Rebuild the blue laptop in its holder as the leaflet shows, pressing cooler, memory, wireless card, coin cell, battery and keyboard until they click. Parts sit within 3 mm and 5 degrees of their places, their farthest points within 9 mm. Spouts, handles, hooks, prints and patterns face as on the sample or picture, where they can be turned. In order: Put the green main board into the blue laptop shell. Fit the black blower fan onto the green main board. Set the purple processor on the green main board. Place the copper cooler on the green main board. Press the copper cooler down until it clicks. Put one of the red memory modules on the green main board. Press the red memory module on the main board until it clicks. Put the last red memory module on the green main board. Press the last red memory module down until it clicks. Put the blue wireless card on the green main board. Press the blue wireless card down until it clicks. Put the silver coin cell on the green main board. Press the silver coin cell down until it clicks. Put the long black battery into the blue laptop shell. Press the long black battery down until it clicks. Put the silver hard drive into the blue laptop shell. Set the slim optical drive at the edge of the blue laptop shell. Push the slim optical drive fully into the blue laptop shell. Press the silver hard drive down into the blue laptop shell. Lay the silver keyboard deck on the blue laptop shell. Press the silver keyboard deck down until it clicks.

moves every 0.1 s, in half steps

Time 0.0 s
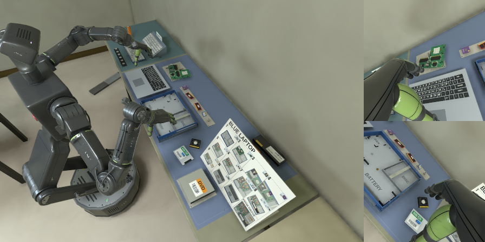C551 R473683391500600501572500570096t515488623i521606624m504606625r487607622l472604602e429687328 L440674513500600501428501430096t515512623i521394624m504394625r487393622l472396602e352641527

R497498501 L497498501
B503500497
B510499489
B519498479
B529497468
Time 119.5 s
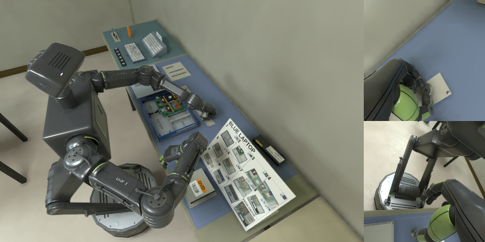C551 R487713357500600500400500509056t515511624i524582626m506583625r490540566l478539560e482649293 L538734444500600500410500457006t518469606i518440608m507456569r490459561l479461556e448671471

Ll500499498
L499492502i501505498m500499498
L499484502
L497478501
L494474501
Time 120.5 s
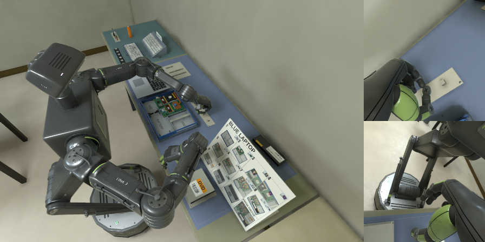C551 R487713357500600500400500509056t515511624i524582626m506583625r490540566l478539560e482649293 L527722449500600501409501458006t518469607i518440609m507456566r491459559l479460554e442664484

L398494545
L399498544
L398500542
L396500544501502503500
L398500545
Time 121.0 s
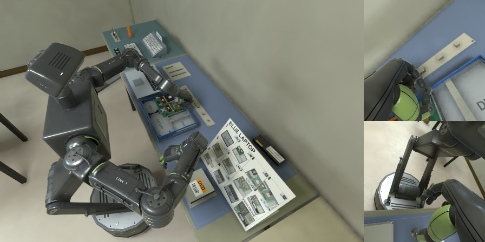C551 R487713357500600500400500509056t515511624i524582626m506583625r490540566l478539560e482650293 L500721461501600501409501458006t518469607i518440609m507456566r491459559l479460554e421662503

L398500545
L398500542
L398498542
L403498541
L407502539
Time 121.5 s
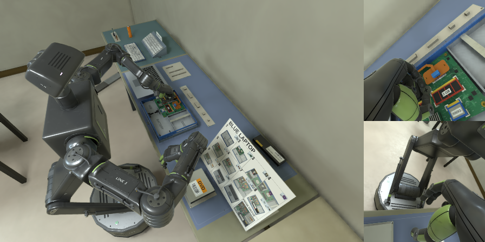C551 R487713358500600500400500509056t515511624i524582626m506583625r490540566l478539560e482650293 L476721472500600501409501459006t518469607i518440609m507456566r491459559l479460554e394661515

L417504534502502501500
L437510526
L457516517
L477512509499500502500
hold
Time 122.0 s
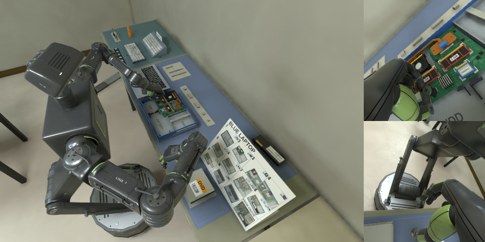C551 R487713358500600500400500509056t515511624i524582626m506583625r490540566l478539560e482650293 L458724479500600501409500459006t518469607i518440609m507456566r491459559l479460554e376660516

hold
hold
hold
hold
L499498497t498498498
hold
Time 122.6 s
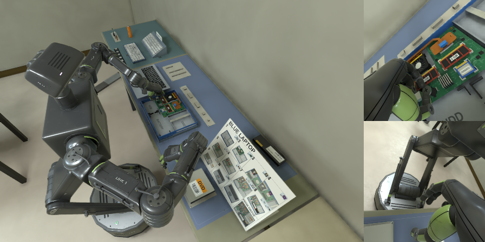C551 R487713358500600500400500509056t515511624i524582626m506583625r490540566l478539560e482650293 L458724479499600501409500459006t518469607i518440609m507456566r491459559l479460554e376660516

L499498497
hold
hold
L500498500500492500500
L500500500500482500500
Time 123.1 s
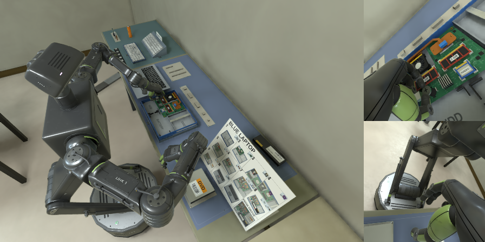C551 R487713358500600500400500509056t515511624i524582626m506583625r490540566l478539560e482650293 L459724479499600501409500459006t517468607i518440609m507456566r491459559l479460554e377661516

L500502500500478500500
L501504498500480500500
L499508497502488501500
L498514499
L497514501
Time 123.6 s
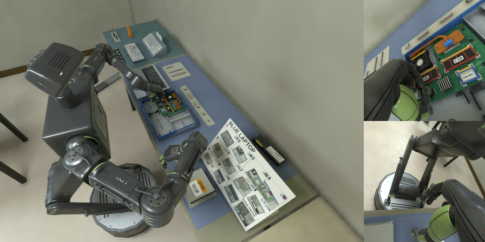C551 R487713358500600500400500509056t515511624i524582626m506583625r490540566l478539560e482650293 L459726479499600501416500445006t517468607i518440609m507456566r491459559l479460554e382662516

L497512501
L498508499
Lt500498499i501504498
L498500499t500499500i500501500
Lt500501500i500499500
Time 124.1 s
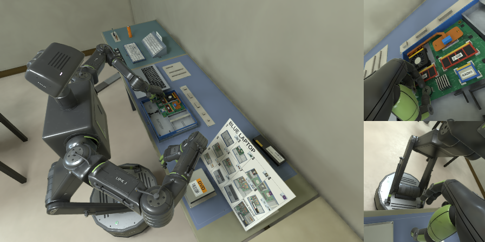C551 R487713358500600500400500509056t515511624i524582626m506583625r490540566l478539560e482650293 L459729479499600501416500446006t517469607i518440609m507456566r491459559l479460554e382663516

Lt500504501i500497500
Lt500506501i500495500
Lt500503499i499495499m500501503r500500502l500500502
Lt500500499m500501505
Lm500500506
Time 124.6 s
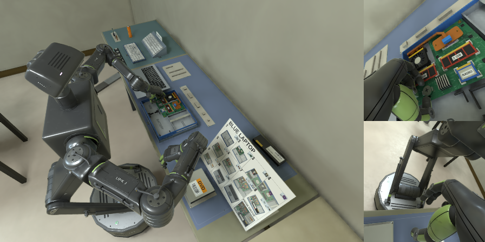C551 R487713358500600500400500509056t515511624i524582626m506583625r490540566l478539560e482650293 L459729479499600501416500446013t517473607i517434608m507456569r491459561l479460555e382663516

Lm500500504r499500502l500500502
Lm500500503
Lr500500502l500500502
Lr500500502
Lr500500502
Ll500501501
L498492499r500501501
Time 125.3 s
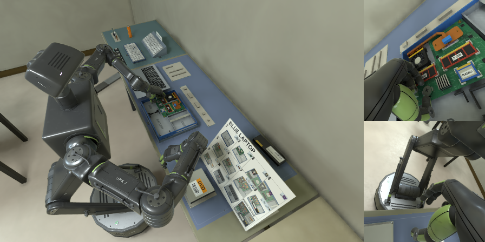C551 R487713358500600500400500509056t515511624i524582626m506583625r490540566l478539560e482650293 L459729479499600501416500446012t517472607i517434608m507457574r490459565l478460559e382663516

L498488499t501495500i501505500r500501501l501501501
Lr500501501
Li500505500
Li500505500
hold
